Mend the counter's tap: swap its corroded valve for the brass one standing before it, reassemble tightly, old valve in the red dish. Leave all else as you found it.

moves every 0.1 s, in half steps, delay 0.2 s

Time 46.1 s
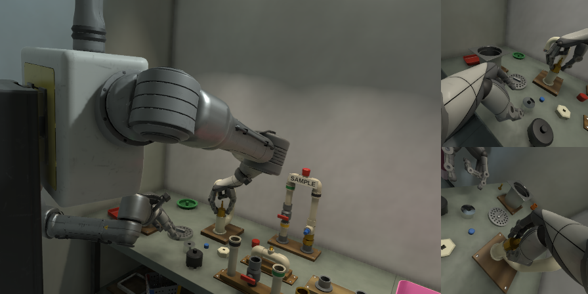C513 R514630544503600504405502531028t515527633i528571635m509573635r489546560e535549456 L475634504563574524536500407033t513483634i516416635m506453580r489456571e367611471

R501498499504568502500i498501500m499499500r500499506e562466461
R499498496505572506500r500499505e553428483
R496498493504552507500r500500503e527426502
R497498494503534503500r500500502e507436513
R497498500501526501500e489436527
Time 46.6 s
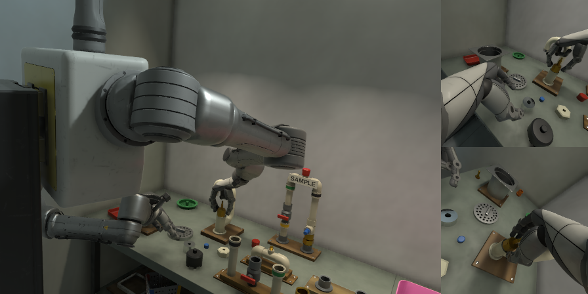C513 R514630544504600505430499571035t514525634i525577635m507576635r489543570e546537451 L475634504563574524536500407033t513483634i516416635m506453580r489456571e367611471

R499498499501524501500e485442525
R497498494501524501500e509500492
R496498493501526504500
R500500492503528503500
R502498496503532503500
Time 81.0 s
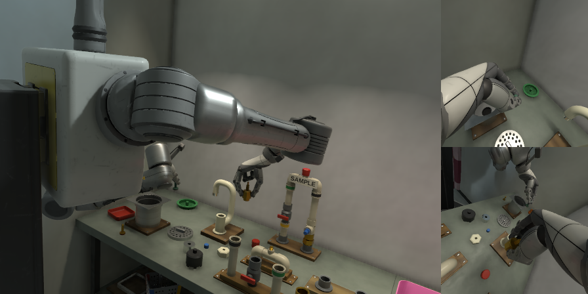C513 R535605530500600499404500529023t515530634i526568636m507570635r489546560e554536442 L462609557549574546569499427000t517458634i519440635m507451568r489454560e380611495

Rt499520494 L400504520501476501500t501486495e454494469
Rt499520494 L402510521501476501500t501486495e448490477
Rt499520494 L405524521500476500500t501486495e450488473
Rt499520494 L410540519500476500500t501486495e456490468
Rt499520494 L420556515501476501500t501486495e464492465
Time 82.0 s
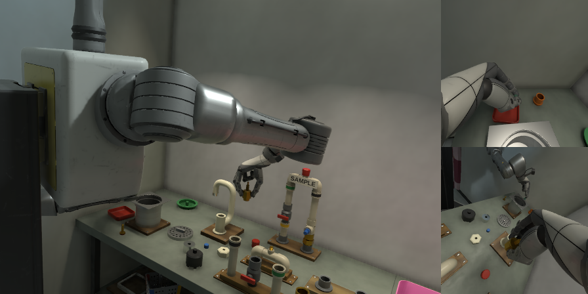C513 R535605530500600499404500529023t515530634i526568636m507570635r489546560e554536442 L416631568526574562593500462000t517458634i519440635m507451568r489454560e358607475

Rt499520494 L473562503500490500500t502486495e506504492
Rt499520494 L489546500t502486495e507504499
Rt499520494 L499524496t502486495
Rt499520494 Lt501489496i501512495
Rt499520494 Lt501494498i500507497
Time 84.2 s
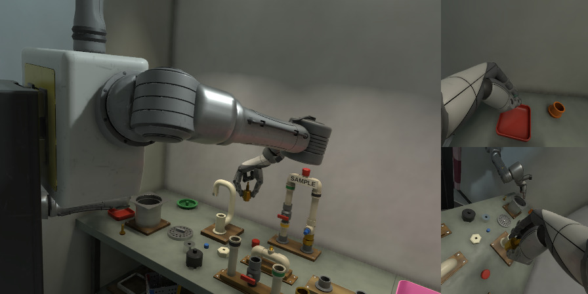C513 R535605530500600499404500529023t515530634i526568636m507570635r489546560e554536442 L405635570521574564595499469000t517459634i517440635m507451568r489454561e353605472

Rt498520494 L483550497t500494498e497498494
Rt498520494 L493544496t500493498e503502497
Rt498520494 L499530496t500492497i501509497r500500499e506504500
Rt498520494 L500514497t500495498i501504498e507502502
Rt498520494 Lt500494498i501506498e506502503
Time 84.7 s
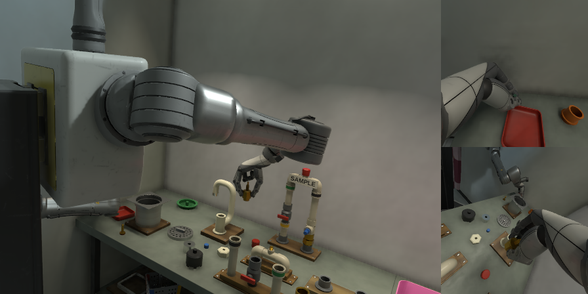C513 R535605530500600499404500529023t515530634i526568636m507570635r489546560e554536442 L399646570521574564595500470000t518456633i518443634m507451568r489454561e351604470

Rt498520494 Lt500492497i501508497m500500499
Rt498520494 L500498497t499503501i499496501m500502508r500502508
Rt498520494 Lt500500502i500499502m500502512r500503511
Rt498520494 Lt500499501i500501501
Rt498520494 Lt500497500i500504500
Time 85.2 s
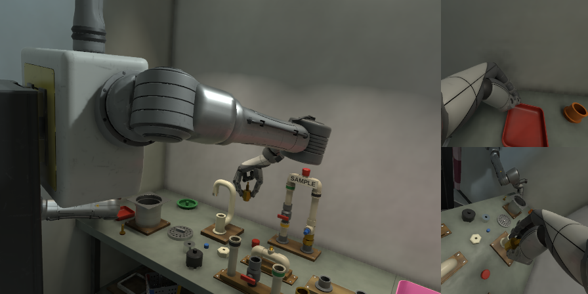C513 R535605530500600499404500529023t515530634i526568636m507570635r489546560e554536442 L399647570521574564595500470000t517457634i518441635m507453576r489456568e351604470

Rt498519494 Lt501495498i501506498
Rt498519494 Lt501488496i502512496m500500497r500499497
Rt498520494 Lt501486495i502513495r500500497
Rt498520494 Lt500496499i500504499m500500496r500500497
Rt498520494 L504498499i501503499m500500497r500500497
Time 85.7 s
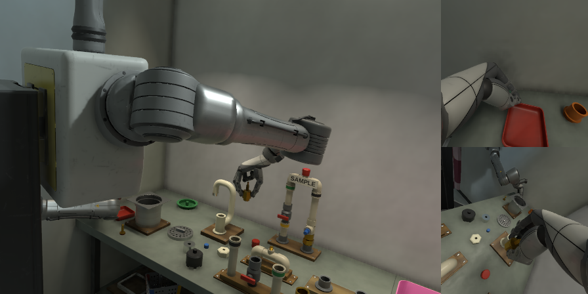C513 R535605530500600499404500529023t515530634i526568636m507570635r489546560e554536442 L399647570521574564595500470000t518455634i518444636m507453578r489456569e351604470

Rt498519494i498491497 L507498499m500500497r500500497
Rt498519494 L508498500m500500497r500499498
Rt498520494 L508498500r500499499
Rt498520494m500491497 L508498500
Rt498520494 L510500502m500499500
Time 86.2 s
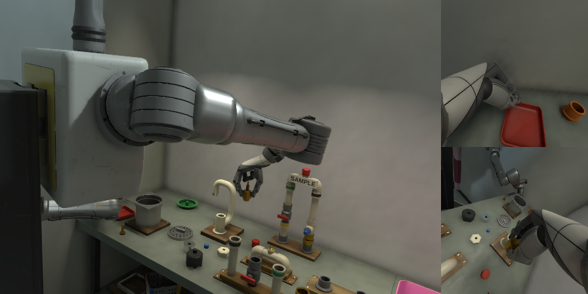C513 R535605530500600499404500529023t515530634i526568635m507570635r489546560e554536442 L401647570521574564595500470000t518456634i518443636m507453573r489456565e353605470

Rt498519494 L510500502
Rt498519494m499490496 L511500500t500497499m500500501
Rt498519494i499491497 L511502500
Rt498519494 L510502502
Rt498519494 L508504500
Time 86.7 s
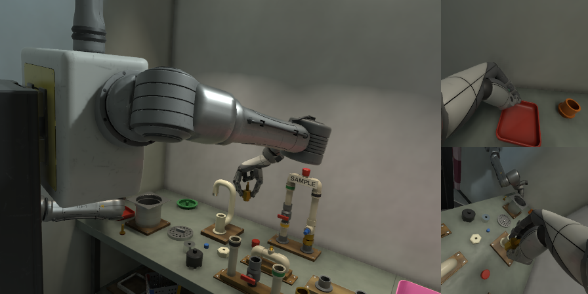C513 R535605530500600499404500529023t515530634i526568635m506570635r489546560e554536442 L404648571521574564595500470000t517456634i518443636m507453573r489455565e356607472

Rt498519494 L507504499
Rt498519494 L504500499i500503499
Rt497519494
Rt497519494
Rt497519494 Lt501497498
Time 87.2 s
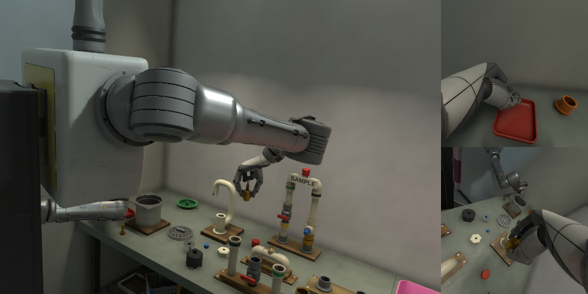C513 R535605530500600499404500529023t515530634i527568635m506570635r489546560e554536442 L405648572521574564595500470000t517456634i518443636m507453574r489455565e357607472

Rt497519494
Rt497519494
Rt497519494
Rt497519494
Rt497519494
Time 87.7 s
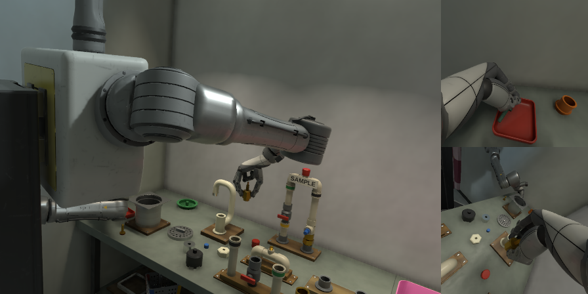C513 R535605530500600499404500529023t515530634i527568635m506570635r489546560e554536442 L405648572521574564595500470000t518456634i518443636m507453574r489455565e357607472

Rt497519494
Rt497519494 L500494497t500497499
Rt497519494 L499478493t500502500i500497500m500500502r500500502
Rt497519494 L499460482t498510500i499490500m500500505r500501505e489496497
Rt497519494 L501452463500504500500t498513500i499486500m500500506r500501506
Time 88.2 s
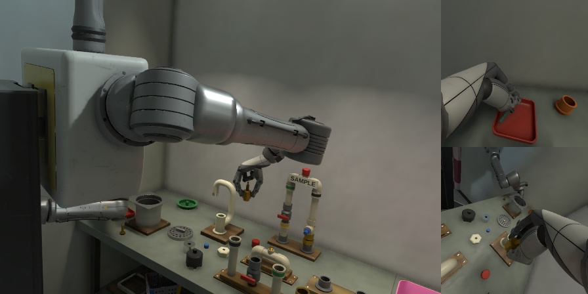C513 R535605530500600499404500529023t515530634i527568635m506570635r489546560e554536442 L405647572521574564595500469000t517456634i518443636m507453574r489455565e357607472

Rt497519494 L507456444500510500500m500501504
Rt497519494 L519472421500514500500i499495500m500500502e477486453
Rt497519494 L528486402500518500500e475482444
Rt497519494 L530492395500520500500e473478440
Rt497519494 L530494395499522501500t500500501e473476440
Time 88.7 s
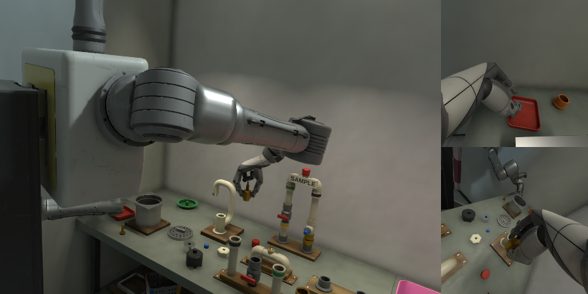C513 R535605530500600499404500529023t515530634i527568635m506570635r489546560e554536442 L408638557526575562592499462012t515469634i517429636m507453580r489456571e350603462

Rt497519494 L530494395499522501500e473472443
Rt497519494 L530496398500520500500e476472448
Rt497519494 L527496412500518500500t500499500e480476458
Rt497519494 L519496433500514500500e485482470
Rt497519494 L510498463500508500500
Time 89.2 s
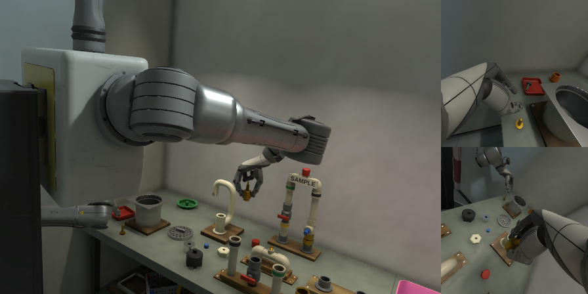C513 R535605530500600499404500529023t515530634i527568635m506570635r489546560e554536442 L417636527536575555583500444012t515469634i517429636m507453580r489456571e343596447

Rt497519494
Rt497519494 L500500497
Rt497519494
Rt497519494
Rt497519494
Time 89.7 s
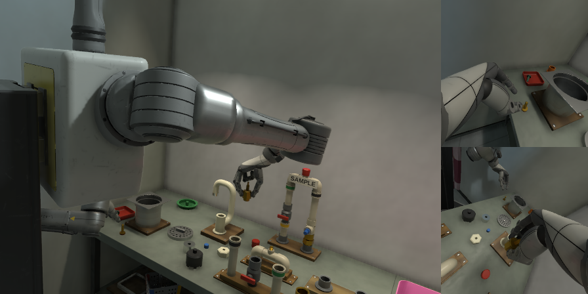C513 R535605530500600499404500529023t515530634i527568635m506570635r489546560e554536442 L418636523538576553581500442011t515469634i517429636m507453580r489456571e342595444

Rt497519494 L505510506
Rt497519494 L511524517
Rt497519494 L515534524
Rt497519494 L516538526
Rt497519494 L516534523e519520529
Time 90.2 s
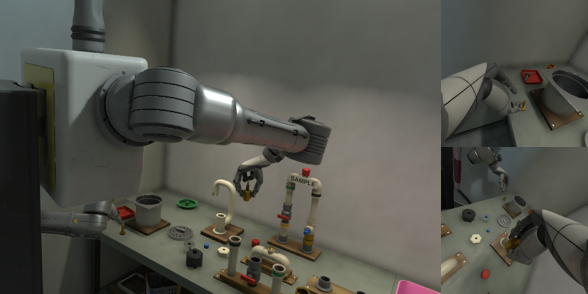C513 R535605530500600499404500529023t515530634i527568635m506570635r489546560e554536442 L420641526538575553581500442011t515469634i517429636m507453580r489456571e345597447

Rt497519494 L514528517
Rt497519494 L507518510
Rt497519494 L503506503
Rt497519494
Rt497519494
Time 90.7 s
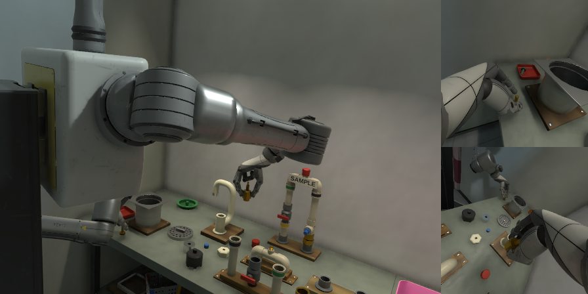C513 R535605530500600499404500529023t515530634i527568635m506570635r489546560e554536442 L424648531538575553581500442011t515469634i517429636m507453580r489456571e348601451

Rt497519494i498491497 Lt500499500
Rt497519494 Lt501496500i500503500
Rt497519494 Lt501495500i500504500
Rt497519494 Lt501495500i500504500
Rt497519494 Lt501496500i501504500
Rt496519494 Lt501496500i501504500
Rt496519494 Lt500496500i500504500
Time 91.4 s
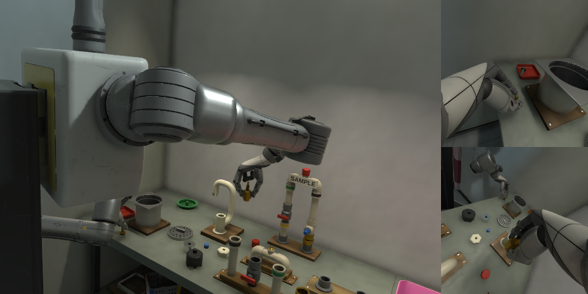C513 R535605530500600499404500529023t515530634i526568635m506570635r489546560e554536442 L424648531538575553581500442004t516463634i517433636m507453580r489456571e349601451

Rt496519494 Lt501496500i500504500
Rt496519494 Lt501496500i500505500
Rt496519494 L500486497500502500500t501497499i501504499
Rt496519494 L503468497t502490496i502510496m500500497r500500497
Rt496519494 L514448492500506500500t503484494i503516493
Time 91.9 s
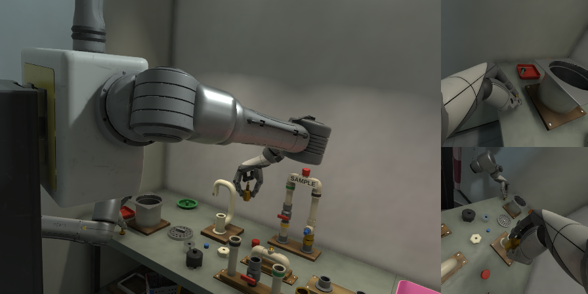C513 R535605530500600499404500529023t515530634i526568635m506570635r489546560e554536442 L424647531538576553581500441000t517460635i517438636m507453580r489456571e348601451

Rt496519494 L529430484500510500500t502483494i503517493m500500496r500500497e506504503
Rt496519494 L543416479501514499500t501484494m500500497r500500497e514510509
Rt496519494 L552412479501516499500t501484494m500500497r500500497e525518512
Rt496519494 L564418483500518500500t501484494m500500497r500500497e543528520
Rt496519494 L578430489500520500500t501484494m500500497r500499497e563536529
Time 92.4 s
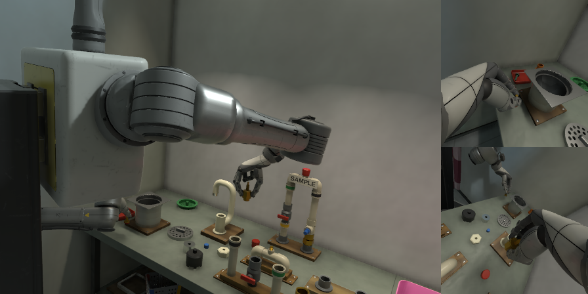C513 R535605530500600499404500529023t515530634i526568635m506570635r489546560e554536442 L431630527543576550576500434000t517458634i519439635m507453575r489456567e351602452

Rt496519494 L592450498501520499500t501484494m500500497r500499497e574540549
Rt496519494 L602472506501518499500t501484494m500500497r500499497e576540580
Rt496519494 L604486511501518499500t502484494m500500497e580534581
Rt496519494 L603494516500518500500t502484494m500499497r500499498e585528560
Rt496519494 L604496514499518499500e586522548
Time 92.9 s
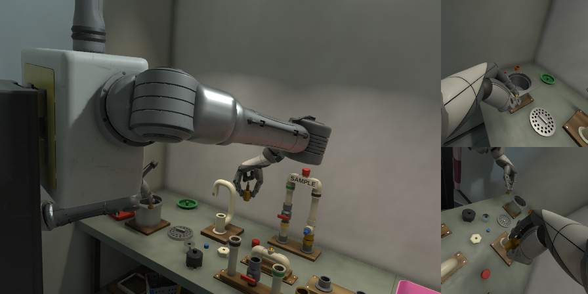C513 R535605530500600499404500529023t515530634i526568635m506570635r489546560e554536442 L455617526551575542563501423000t517458634i519439635m507453571r489455562e370612466

Rt496519494 L604498514499518499500e585514546
Rt496519494 L604500517500518500500e582508546
Rt496519494 L604502523501518499500e576504557
Rt496519494 L600508530500518497500e566496584
Rt496519494 L595514537499518499500e555486608
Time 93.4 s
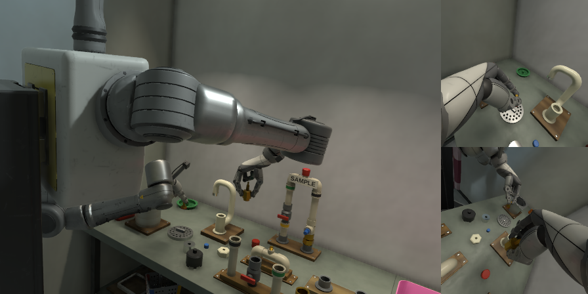C513 R535605530500600499404500529023t515530634i526568635m506570635r489546560e554536442 L485617531556576533550501413000t517458634i519439635m507452568r489454561e393616480

Rt496519494 L588518543499516499500e550480599
Rt496519494 L579520546499516499500e546480569
Rt496519494 L561522536500512500500e534486542
Rt496519494 L538522522500508500500
Rt496519494 L518516510
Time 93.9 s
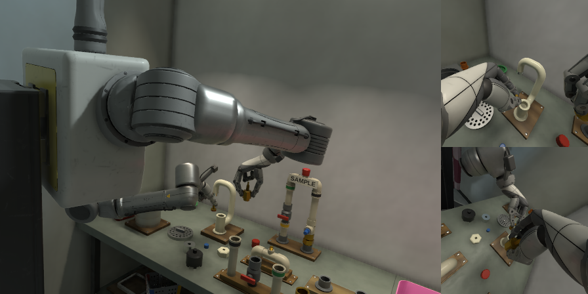C513 R535605530500600499404500529023t515530634i526568635m506570635r489546560e554536442 L510622541561576524536500407000t517458634i519439635m507452568r489454561e406612500

Rt495519494
Rt495519494
Rt495519494
Rt495519494
Rt495519494 L499500499
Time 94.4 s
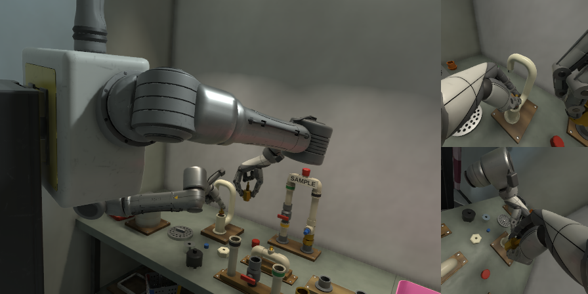C513 R535605530500600499404500529023t515530634i526568635m506570635r489546560e555536442 L513624543561576522534500406000t517458634i519439635m507452568r489454561e407611501

Rt495519494
Rt495519494 L497500500
Rt495519494
Rt495519494
Rt495519494
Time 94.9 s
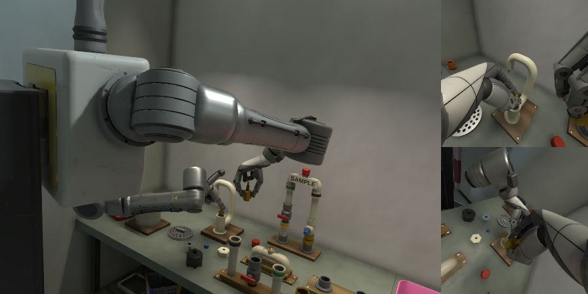C513 R535605530500600499404500529023t515530634i526568635m506570635r489546560e554536442 L513625544561576522534500406000t517458634i519439635m507452568r489454561e407611501

Rt495519494
Rt495519494
Rt495519494 L500500497
Rt495519494 L500502497
Rt495519494 L500506497
Rt495519494 L497508497t504484494r500499500
Rt495519494 L497508497t504484494i501516494
Rt495519494 L499508499t505484494
Rt495519494 L500508497t505484494
